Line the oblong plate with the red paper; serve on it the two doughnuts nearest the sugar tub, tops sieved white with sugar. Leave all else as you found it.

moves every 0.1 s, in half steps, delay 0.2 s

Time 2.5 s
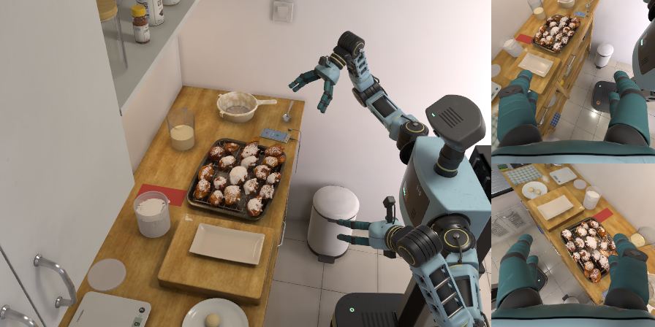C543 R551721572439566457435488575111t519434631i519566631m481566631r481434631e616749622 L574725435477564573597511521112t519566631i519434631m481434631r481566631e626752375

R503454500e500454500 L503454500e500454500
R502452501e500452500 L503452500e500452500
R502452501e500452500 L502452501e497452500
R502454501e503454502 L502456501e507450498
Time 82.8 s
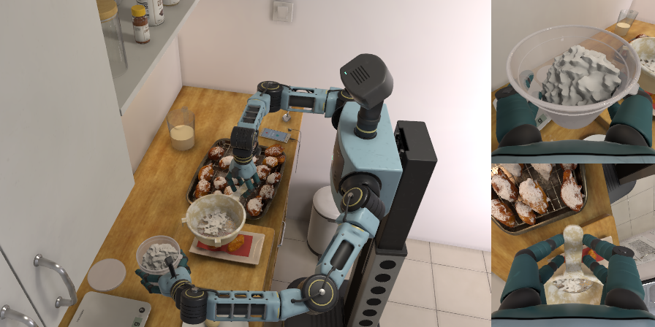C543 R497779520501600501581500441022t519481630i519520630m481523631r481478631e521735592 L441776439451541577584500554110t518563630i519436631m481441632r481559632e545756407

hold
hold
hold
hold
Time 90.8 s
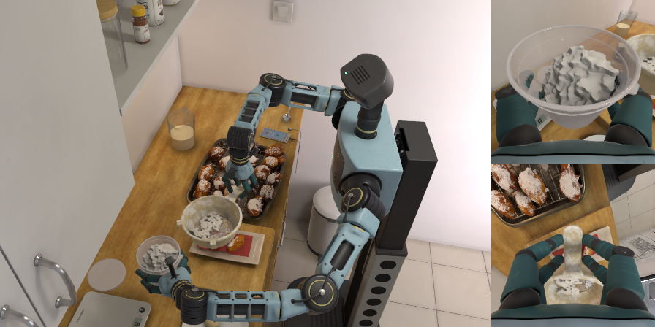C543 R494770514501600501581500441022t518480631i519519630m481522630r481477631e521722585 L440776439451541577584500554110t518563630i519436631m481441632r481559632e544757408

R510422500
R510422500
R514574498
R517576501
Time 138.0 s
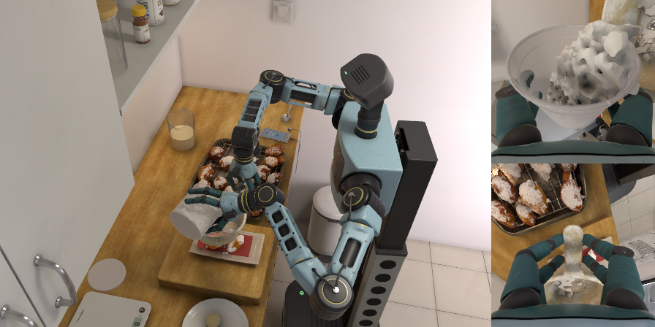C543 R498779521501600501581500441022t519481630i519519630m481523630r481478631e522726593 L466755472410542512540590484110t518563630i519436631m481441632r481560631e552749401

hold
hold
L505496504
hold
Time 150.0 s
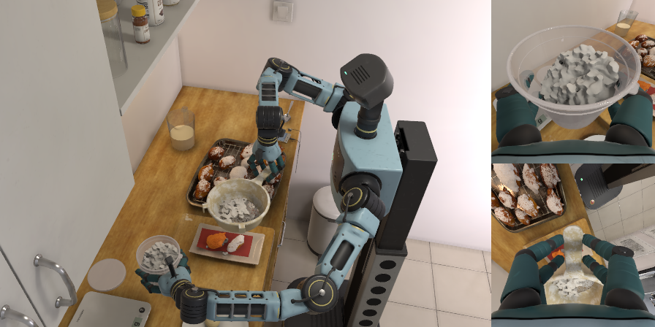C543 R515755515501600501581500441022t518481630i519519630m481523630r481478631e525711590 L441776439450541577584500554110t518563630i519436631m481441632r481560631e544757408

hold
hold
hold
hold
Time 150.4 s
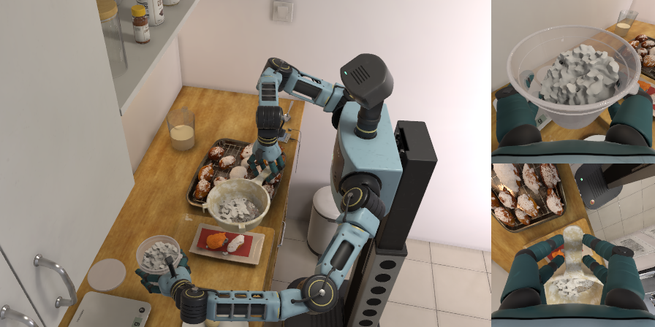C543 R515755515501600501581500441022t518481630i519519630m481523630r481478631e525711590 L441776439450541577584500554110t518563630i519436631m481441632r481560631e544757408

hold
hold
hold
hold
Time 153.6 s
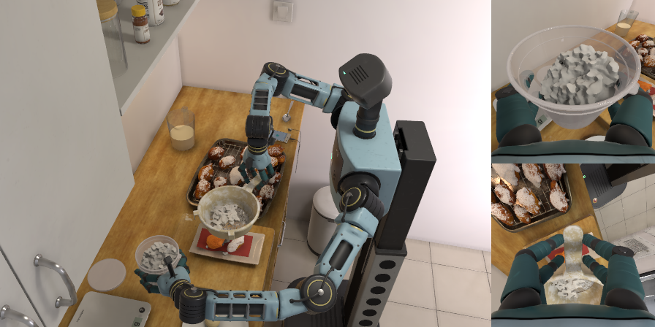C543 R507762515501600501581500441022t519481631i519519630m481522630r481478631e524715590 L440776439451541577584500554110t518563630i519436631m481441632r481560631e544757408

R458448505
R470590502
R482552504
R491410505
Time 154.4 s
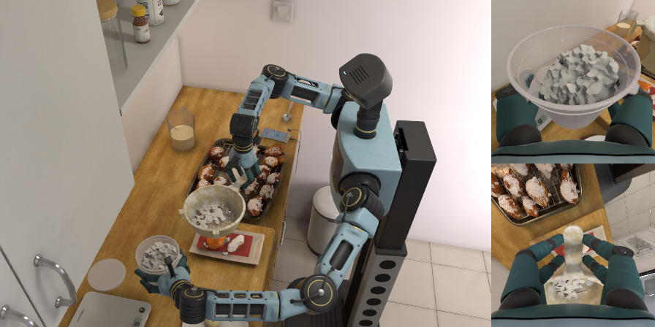C543 R497762516500600501581500441022t519481631i519519630m481522630r481478631e523716588 L440776439451541577584500554110t518563630i519436631m481441632r481560631e544757408

R500448503
R508590503
R508552503
R504410505
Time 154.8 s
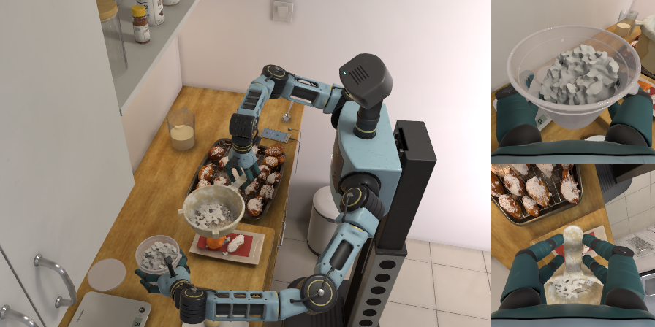C543 R497765516500600501581500441022t519481631i519519630m481522630r481478631e522719588 L441776439450541577584500554110t518563630i519436631m481441632r481560631e544757408

R502448504
R508592503
R508552503
R502408504
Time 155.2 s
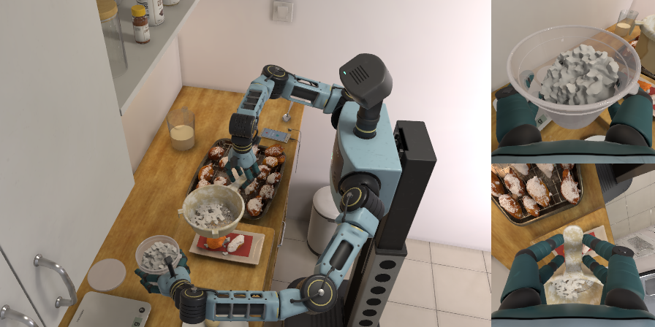C543 R496762516500600501581500441022t519481631i519519630m481522630r481478631e523716588 L440776439451541577584500554110t518563630i519436631m481441632r481560631e544757408

R500446503
R508590503
R508552503
R502410504
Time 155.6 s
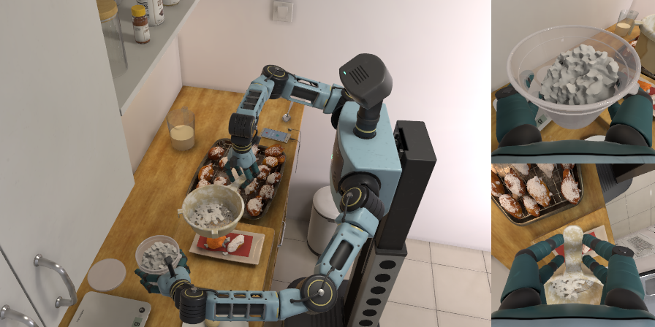C543 R496762516500600501581500441022t519481631i519519630m481522630r481478631e523716587 L440776439451541577584500554110t518563630i519436631m481441632r481560631e544757408

R500448503e505472494
R508590503
R508550503
R504408505
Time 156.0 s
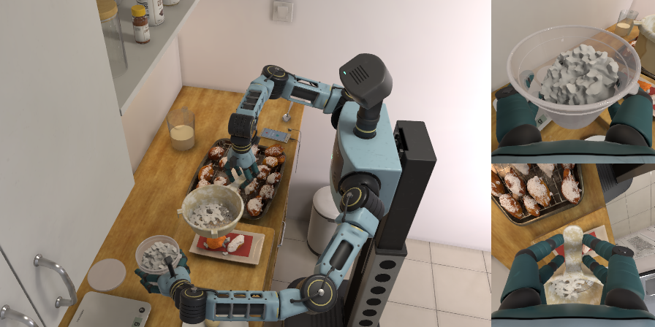C543 R496762516500600501581500441022t519481631i519519630m481522630r481478631e523716587 L440776439451541577584500554110t518563630i519436631m481441632r481560631e544757408

R499448504
R508594503
R508566503
R502412504
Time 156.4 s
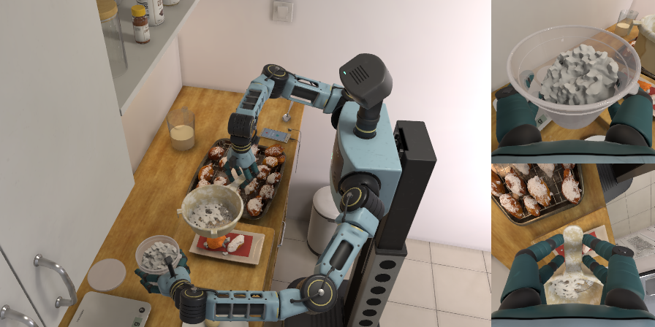C543 R496765516500600501581500441022t519481631i519519630m481522630r481478631e522719588 L441776439450541577584500554110t518563630i519436631m481441632r481560631e544757408

R502336504
R509384502
R512456501
hold
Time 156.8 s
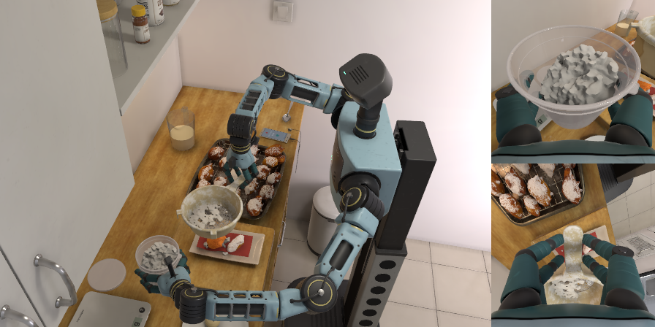C543 R495760517500600501581500441022t519481631i519519630m481522630r481478631e523715587 L440776439451541577584500554110t518563630i519436631m481441632r481560631e544757408

R502498504
hold
hold
hold
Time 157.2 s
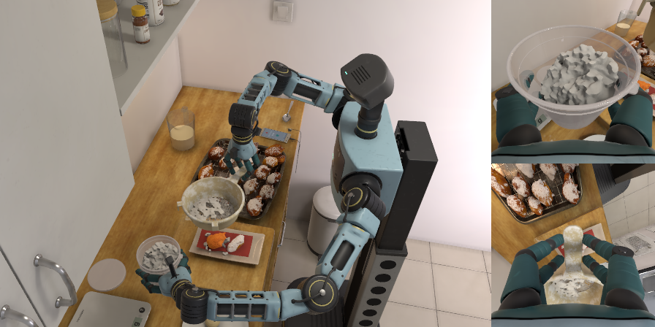C543 R496755517501600501581500441022t519481631i519519630m481522630r481478631e524713587 L441776439450541577584500554110t518563630i519436631m481441632r481560631e544757408

hold
hold
hold
hold
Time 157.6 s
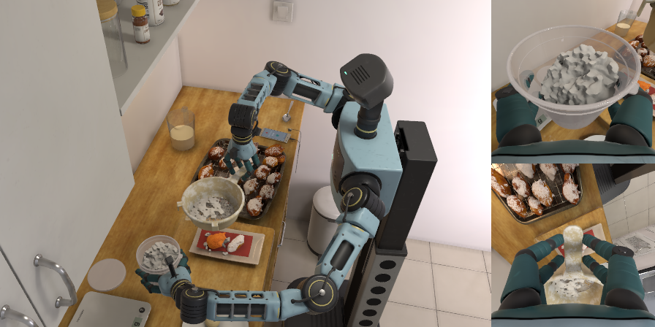C543 R496755517501600501581500441022t519481631i519519630m481522630r481478631e524713587 L441776439450541577584500554110t518563630i519436631m481441632r481560631e544757408

hold
hold
hold
hold
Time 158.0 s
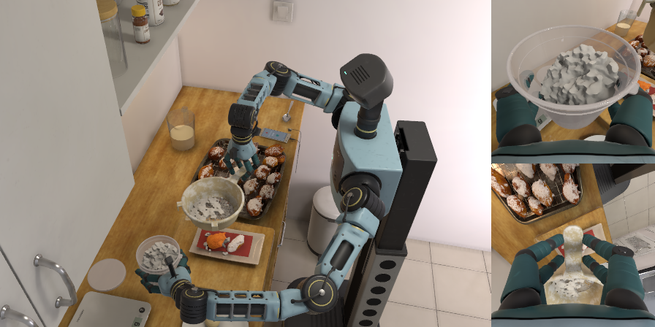C543 R496755517501600501581500441022t519481631i519519630m481522630r481478631e524713587 L441776439450541577584500554110t518563630i519436631m481441632r481560631e544757408

hold
hold
hold
hold
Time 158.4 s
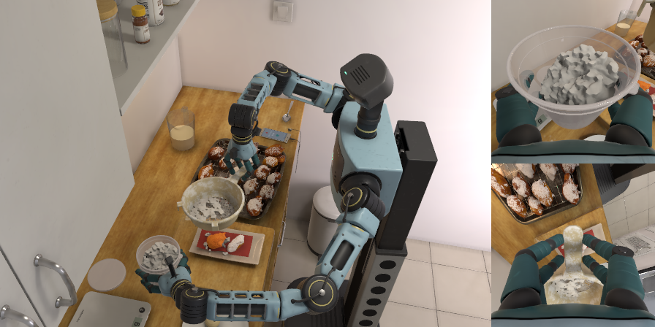C543 R496755517501600501581500441022t519481631i519519630m481522630r481478631e524713587 L441776439450541577584500554110t518563630i519436631m481441632r481560631e544757408

hold
hold
hold
hold
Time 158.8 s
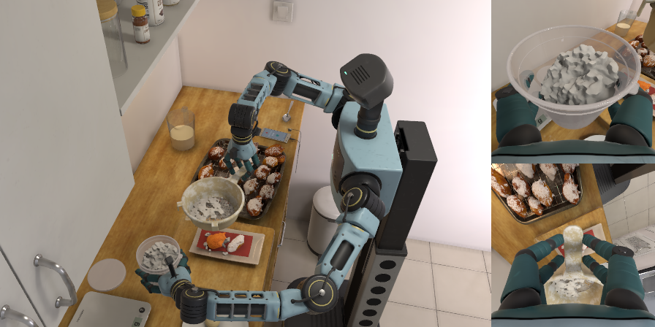C543 R496755517501600501581500441022t519481631i519519630m481522630r481478631e524713587 L441776439450541577584500554110t518563630i519436631m481441632r481560631e544757408

hold
hold
hold
hold
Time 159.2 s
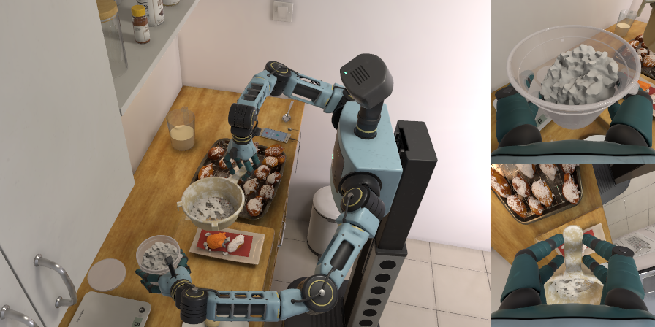C543 R496755517501600501581500441022t519481631i519519630m481522630r481478631e524713587 L441776439450541577584500554110t518563630i519436631m481441632r481560631e544757408

hold
hold
hold
hold
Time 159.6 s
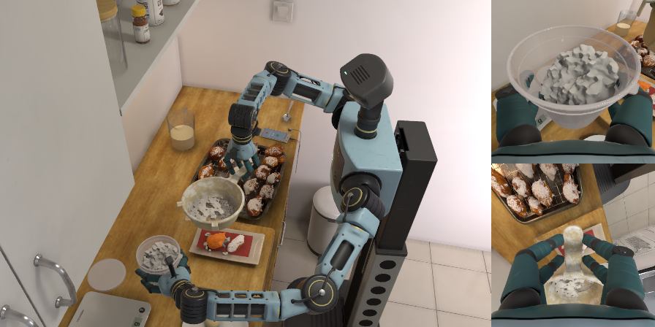C543 R496755517501600501581500441022t519481631i519519630m481522630r481478631e524713587 L441776439450541577584500554110t518563630i519436631m481441632r481560631e544757408

hold
hold
hold
hold
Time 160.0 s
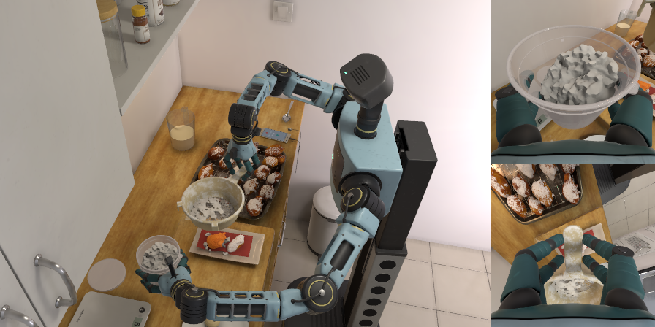C543 R496755517501600501581500441022t519481631i519519630m481522630r481478631e524713587 L441776439450541577584500554110t518563630i519436631m481441632r481560631e544757408

hold
hold
hold
hold
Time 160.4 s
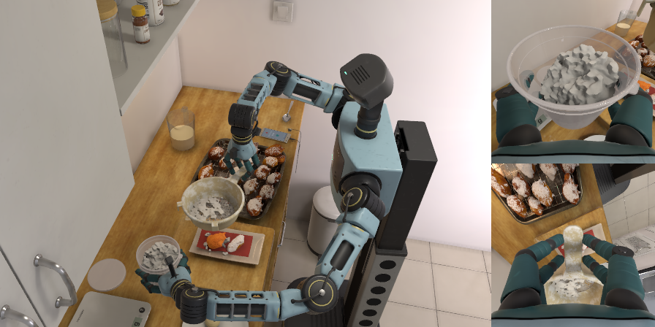C543 R496755517501600501581500441022t519481631i519519630m481522630r481478631e524713587 L441776439450541577584500554110t518563630i519436631m481441632r481560631e544757408

hold
hold
hold
hold
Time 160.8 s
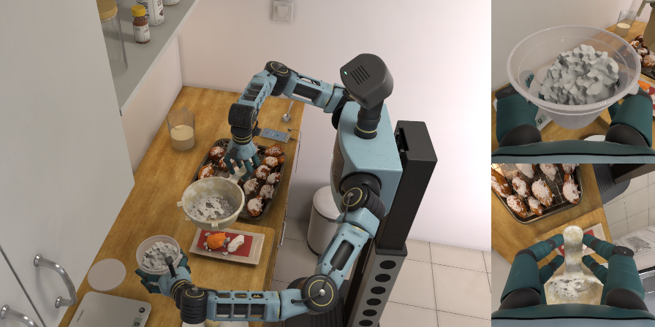C543 R496755517501600501581500441022t519481631i519519630m481522630r481478631e524713587 L441776439450541577584500554110t518563630i519436631m481441632r481560631e544757408

hold
hold
hold
hold
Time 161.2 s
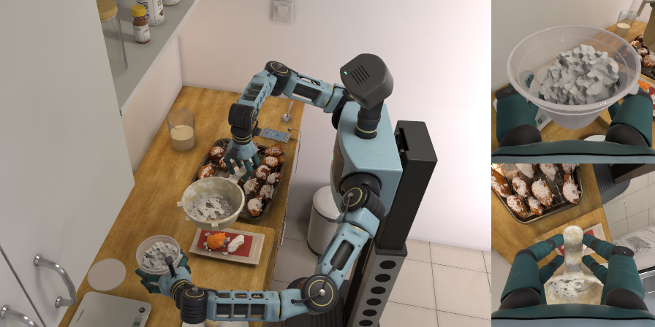C543 R496755517501600501581500441022t519481631i519519630m481522630r481478631e524713587 L441776439450541577584500554110t518563630i519436631m481441632r481560631e544757408

hold
hold
hold
hold
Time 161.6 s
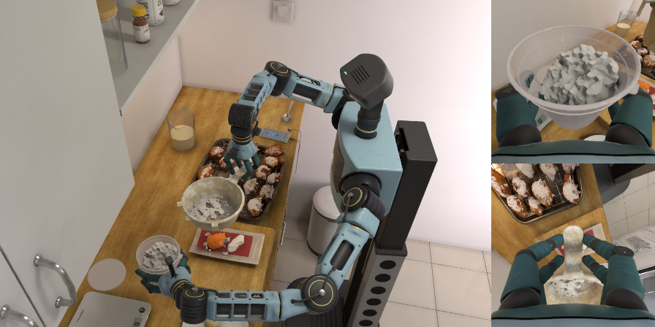C543 R496755517501600501581500441022t519481631i519519630m481522630r481478631e524713587 L441776439450541577584500554110t518563630i519436631m481441632r481560631e544757408

hold
hold
hold
Rt499524489m501458474
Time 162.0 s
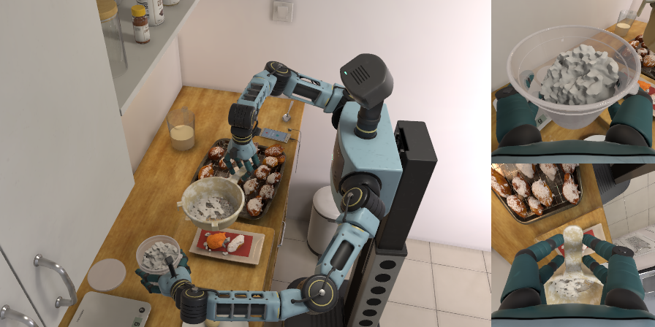C543 R496755517501600501581500441022t519481631i519519630m481522630r481478631e524713587 L441776439450541577584500554110t518563630i519436631m481441632r481560631e544757408

hold
hold
hold
hold
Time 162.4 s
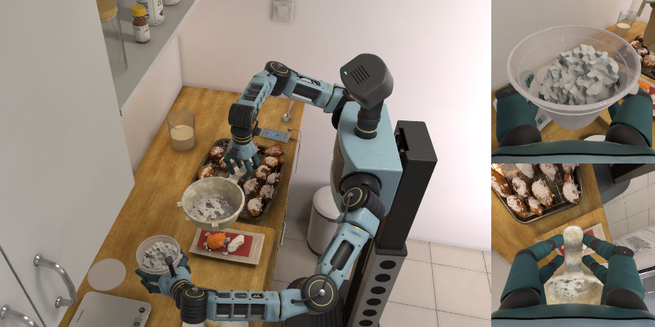C543 R496755517501600501581500441022t518481630i519519630m481522630r481478631e524713587 L441776439450541577584500554110t518563630i519436631m481441632r481560631e544757408

hold
hold
hold
hold
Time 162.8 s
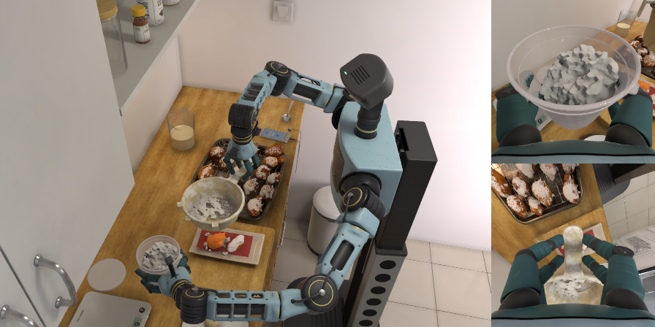C543 R496755517501600501581500441022t518481630i519519630m481522630r481478631e524713587 L441776439450541577584500554110t518563630i519436631m481441632r481560631e544757408

hold
hold
hold
hold
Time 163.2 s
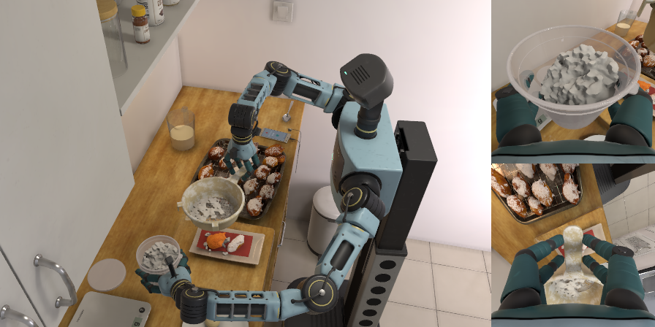C543 R496755517501600501581500441022t518481630i519519630m481522630r481478631e524713587 L441776439450541577584500554110t518563630i519436631m481441632r481560631e544757408

hold
hold
hold
hold
